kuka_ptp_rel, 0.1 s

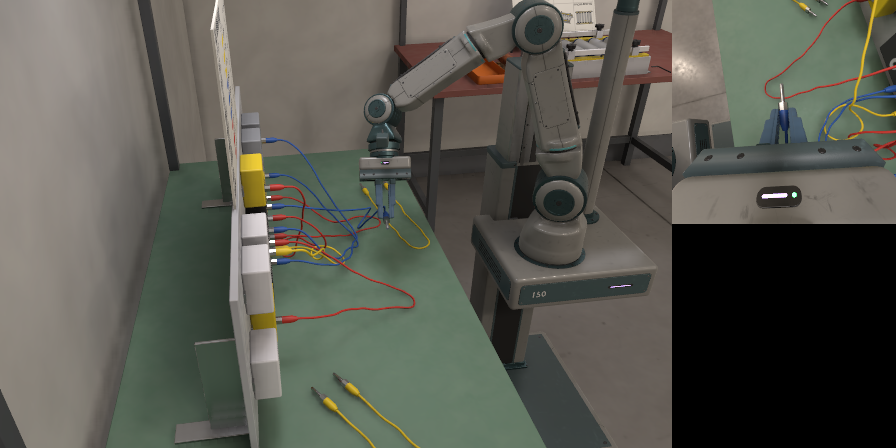R joints 118 11 17 116 36 61 -114, 93 -415 166, 57 -7 -82, -14 -99 -1, 13. Torso joints 415. Base. Camera 1192 -649 821, -85 10 -52, 13 99 -2

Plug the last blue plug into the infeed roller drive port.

PTP_REL {A1 -0.14, A2 -0.86, A3 -1.51, A4 -2.00, A5 0.29, A6 -1.29, A7 6.62}
GRIP(0.0)
